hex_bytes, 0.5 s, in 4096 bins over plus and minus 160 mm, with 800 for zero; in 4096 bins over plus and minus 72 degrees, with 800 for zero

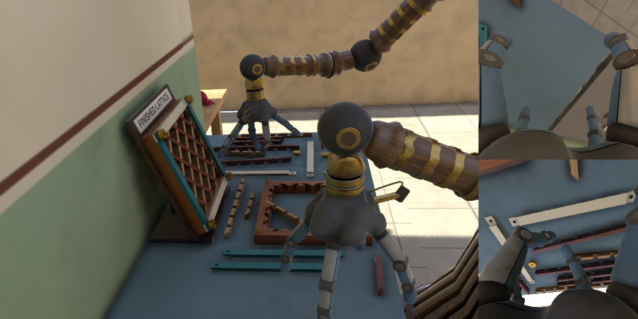R 17 630 1441, 2 100 0, -40 1 91, 20, tips 0 -20 179, 146 0 158, 0 20 179, -146 0 157. L 136 543 641, 0 100 0, 89 0 -46, 195, tips 0 110 179, 110 0 179, 0 -110 179, -110 0 179. Base. Camera 713, -4 42 91, 100 9 0

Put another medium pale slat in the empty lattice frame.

919D5782E80780EB43E538008008008008008008008008008008008008047FE7FE800800800000800800800800800800800800800800800800800800800
